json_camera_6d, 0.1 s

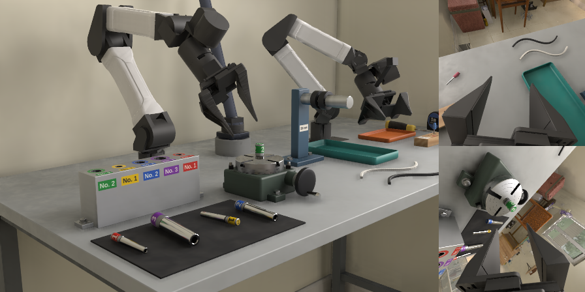R 47 -45 1083, 55 77 -33, 83 -54 13, 55. L 481 -87 1442, 25 76 -61, -97 17 -18, 75. Camera 316, -2 -98 -20
{"right": {"position": [0.047, -0.045, 1.083], "rotation": [0.076, 0.343, 0.936, 0.833, -0.538, 0.129], "gripper": 0.055}, "left": {"position": [0.481, -0.087, 1.442], "rotation": [0.028, -0.631, -0.775, -0.968, 0.175, -0.178], "gripper": 0.075}}

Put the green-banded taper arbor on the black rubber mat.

{"right": {"position": [0.058, -0.043, 1.090], "rotation": [-0.177, 0.477, 0.861, 0.822, -0.409, 0.395], "gripper": 0.045}, "left": {"position": [0.481, -0.087, 1.442], "rotation": [0.028, -0.631, -0.775, -0.968, 0.175, -0.178], "gripper": 0.075}}
